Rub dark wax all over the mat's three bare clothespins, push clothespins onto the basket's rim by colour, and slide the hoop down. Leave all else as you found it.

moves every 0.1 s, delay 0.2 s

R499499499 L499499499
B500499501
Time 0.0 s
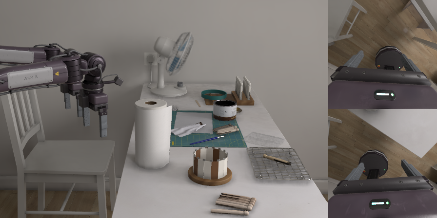C518 R447627587500600500556500417110e377573529 L413640674500600500556500417110e332572636

B499495502
B498490504
B497485507
B496480510
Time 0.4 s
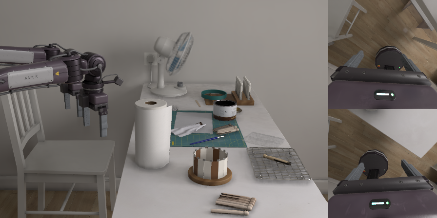C518 R447627587500600500556500417110e377573528 L413640673500600500556500417110e332572635

L500499498 B496475512
B495470514
B494466515
B493462517
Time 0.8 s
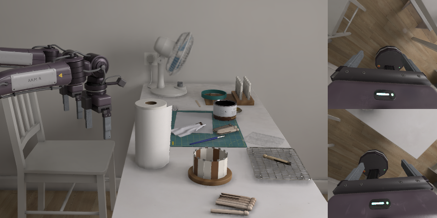C518 R450627581500600500559500419110e382573521 L414640666500600500559500419110e334572627

R500500499 B493458520
B493455522
B492451523
B491448524
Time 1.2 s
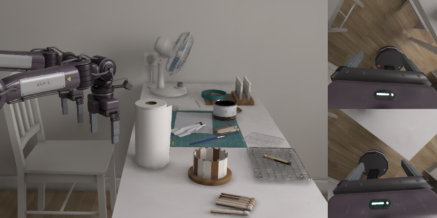C518 R457627572500600500563500422110e392573508 L416640654500600500563500422110e338572611

B491445525
B491443527
B491440528
B490438529
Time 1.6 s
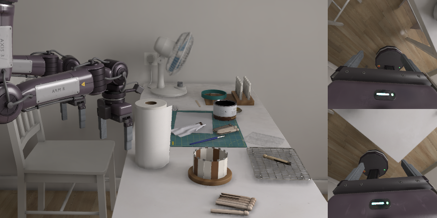C518 R467627559500600500569500427110e406573492 L419640638500600500569500427110e345572590

B490436530
B490436530
B490435530
B489434531
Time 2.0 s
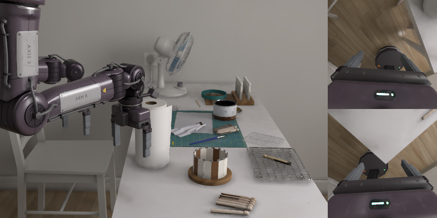C518 R478627547500600500574500433110e426573473 L424640622500600500574500433110e355572566

B489434531
B490434531
B490435530
B490436530
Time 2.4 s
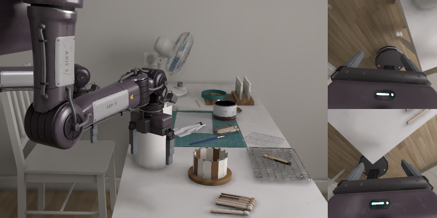C518 R495627532500600500581500442110e447573455 L433640601500600500581500442110e369572540

B490438529
B490440528
B490442527
B491444526
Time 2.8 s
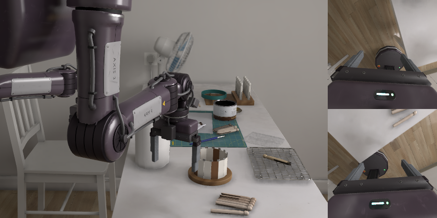C518 R511628521500600500586500449110e471573440 L443640584500600500586500449110e384572518

B492446525
B492450524
B492454522
B493457520
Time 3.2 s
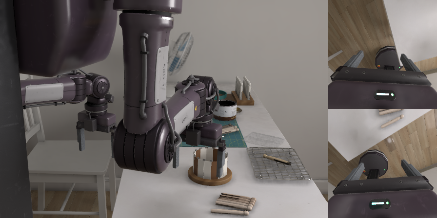C518 R525627512500600500590500456110e492573428 L452640570500600500590500457110e400572499

B493461518
B494465516
B495470514
B496474513
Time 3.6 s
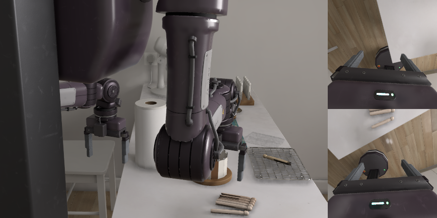C518 R536628507500600500593500462110e509573421 L460640560500600500593500462110e412572485

B496479510
B497483508
B498488506
B498493503
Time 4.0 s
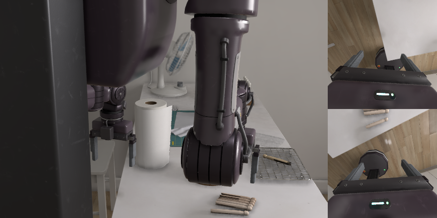C518 R543628504500600500594500465110e520573416 L465640554500600500594500465110e421572477

hold
B499497502
B499493504
B498487506
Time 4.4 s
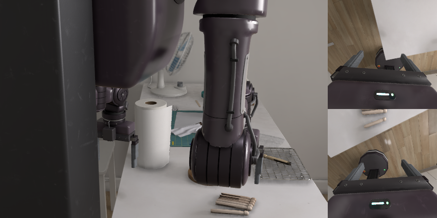C518 R544628503500600500594500466110e523573415 L466640553500600500594500466110e423572474

B497482508
B496477511
B495472513
B495468515
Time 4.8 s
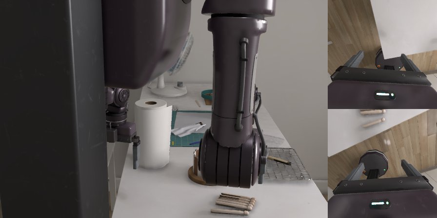C518 R548627502500600500595500468110e527573413 L468640550500600500595500468110e427572471

B494464517
B493461518
B493457520
B493453522
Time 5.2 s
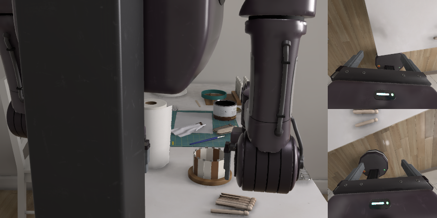C518 R557627499500600500596500473110e540573410 L475640542500600500596500473110e437572462

B492450524
B491447525
B491444526
B490441528
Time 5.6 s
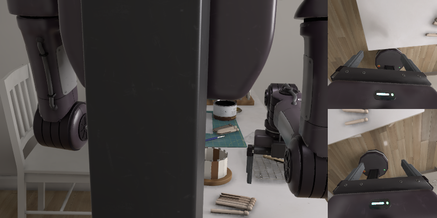C518 R571627495500600500598500480110e560573405 L486640533500600500598500480110e453572450

B490439529
B490438529
B490436530
B490435531
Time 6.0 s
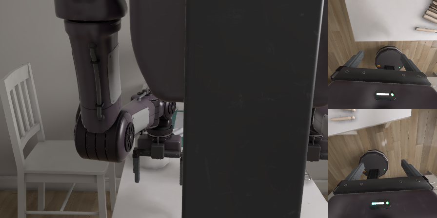C518 R588627491500600500599500488110e584573400 L501640521500600500599500488110e474572437

B490435531
B490435531
B490434531
B490434531
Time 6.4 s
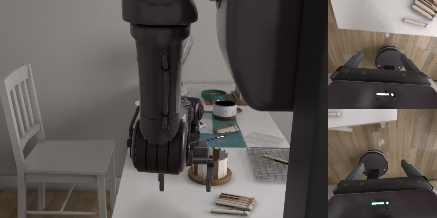C518 R605627489500600500600500497110e612573398 L515640512500600500600500497110e499572424

B490436530
B490437530
B490438529
B490440528
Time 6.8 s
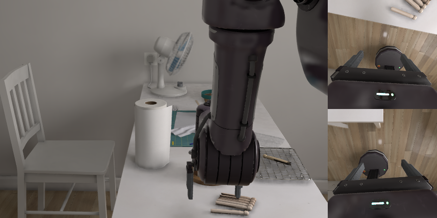C518 R627627488500600500600500508110e640573399 L536640502500600500600500508110e525572414

B491443527
B491445526
B492447525
B492450524
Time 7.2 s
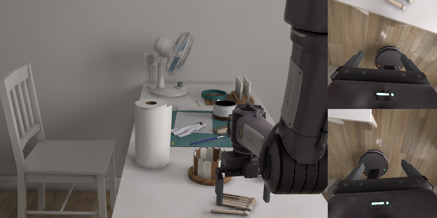C518 R645627490500600500599500516110e666573402 L552640495500600500599500516110e550572406

B492454522
B493458520
B494462518
B494466516
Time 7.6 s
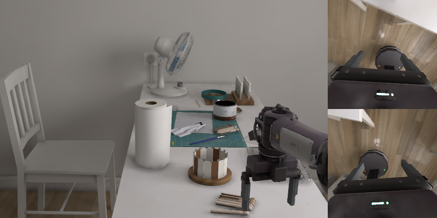C518 R659628492500600500597500523110e687573406 L567640491500600500597500523110e572572402

B495470514
B496475512
B496479510
B497484508
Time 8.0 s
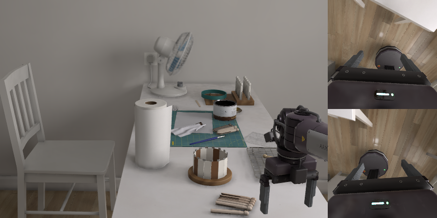C518 R669628494500600500596500528110e702573410 L576640488500600500596500528110e587572400

B498488505
B499493503
hold
B502497502
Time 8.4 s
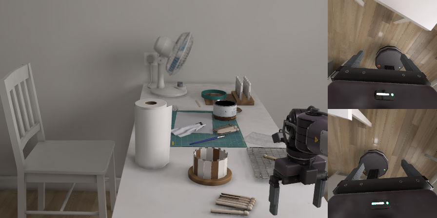C518 R673628495500600500595500530110e709573412 L581640487500600500595500530110e594572399

B506493504
B511487508
B515482510
B518477513
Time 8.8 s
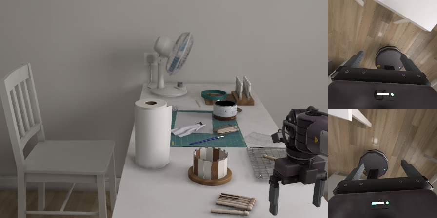C518 R673627497500600500595500531110e710573414 L581640488500600500595500531110e595572400

B521473515
B525470518
B529466520
B532463523
